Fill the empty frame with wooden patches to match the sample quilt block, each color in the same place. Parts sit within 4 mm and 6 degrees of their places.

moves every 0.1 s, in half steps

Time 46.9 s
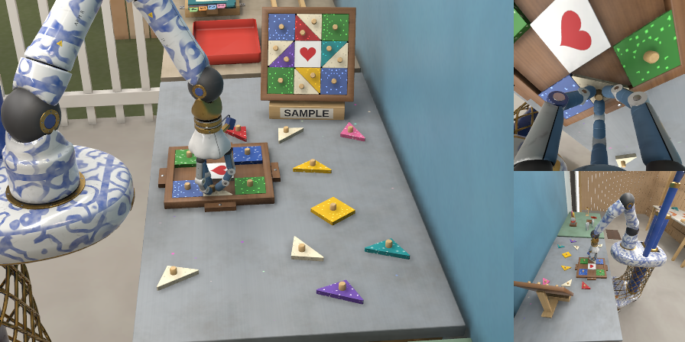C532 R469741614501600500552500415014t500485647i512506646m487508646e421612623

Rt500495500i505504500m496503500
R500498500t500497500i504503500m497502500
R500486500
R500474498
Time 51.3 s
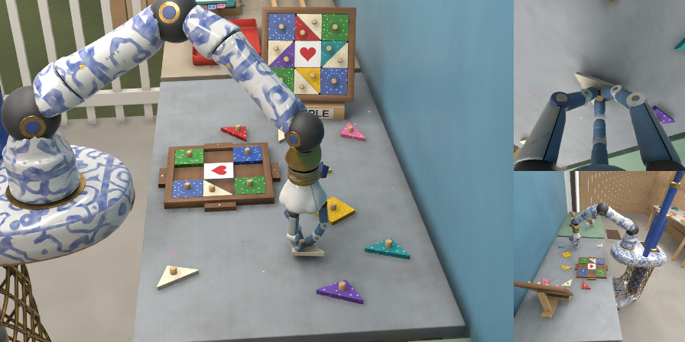C532 R516739561500600500553500415007t500489646i510505646m489507646e457634597

R491456527500482500500
R483462551500464500500
R473472574500448500500
R469484593500436500500
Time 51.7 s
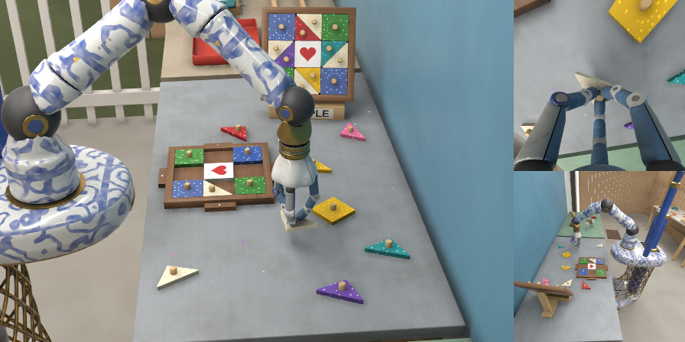C532 R512732574500600500576500435007t500489646i510505646m489507646e450626602

R465494607500428500500i477487482m524484482
R462500610500424502500
R462500612500422502500
R462500610502422500500e465480533
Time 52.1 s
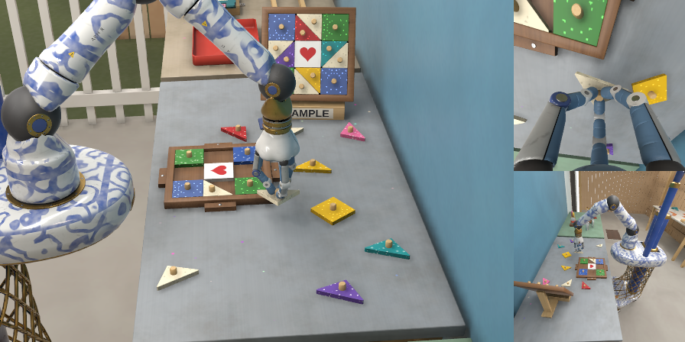C532 R504732598500600499599500487007t500489646i510505646m489507646e441619609

R462500610502422500500
R462500610500424500500
R463500608500424500500
R467504599501432502500
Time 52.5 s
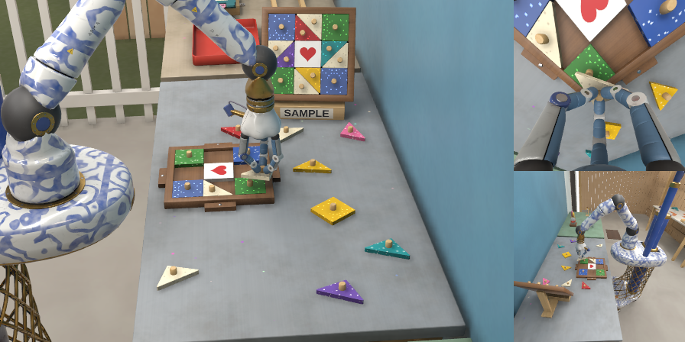C532 R496732622501600500590500544007t500489646i510505646m489507646e434616615

R473510586501442502500
R481518559502458500500
R487522536502476500500
R494518515502490500500
